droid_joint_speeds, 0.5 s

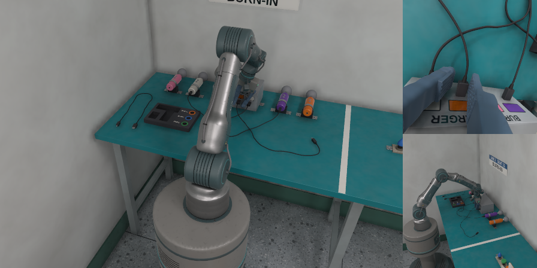R joints -25 33 92 19 57 -11, 531 303 833, -13 24 -96, -41 87 27, 26. Torso joints 16. Base. Camera -568 -590 1724, 55 57 -61, 71 -70 -1

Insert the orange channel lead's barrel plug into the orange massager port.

[-0.01, 0.00, -0.02, 0.00, 0.02, 0.02, 0.71, 0.000, 0.000, 0.000, 0.000]
